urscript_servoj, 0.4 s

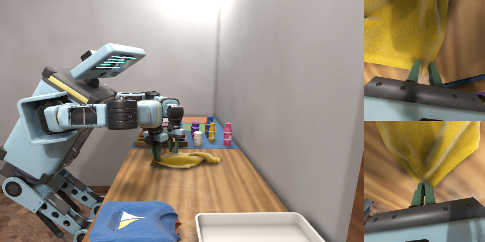R joints 134 32 -103 115 -88 76 -147, 458 -100 42, 5 5 -100, 76 -65 0, 6. L joints 122 24 -94 91 92 -83 -52, 533 71 16, -4 -7 -100, -87 49 0, 23. Torso joints 304. Base. Camera 540 -1166 455, 3 98 -22, 100 -2 2
servoj([2.3325, 0.5656, -1.7993, 2.0144, -1.5382, 1.3287, -2.5671]) # right
rq_move(241) # right
servoj([2.1334, 0.4107, -1.6401, 1.5922, 1.6069, -1.4412, -0.9072]) # left
rq_move(202) # left
set_torso([0.304])
set_base([0.000, 0.000, 0.0000])

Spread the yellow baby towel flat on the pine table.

servoj([2.3324, 0.5653, -1.7991, 2.0130, -1.5374, 1.3288, -2.5689]) # right
rq_move(238) # right
servoj([2.1279, 0.3967, -1.6381, 1.5612, 1.6123, -1.4436, -0.9242]) # left
rq_move(230) # left
set_base([0.000, 0.000, -0.0001])
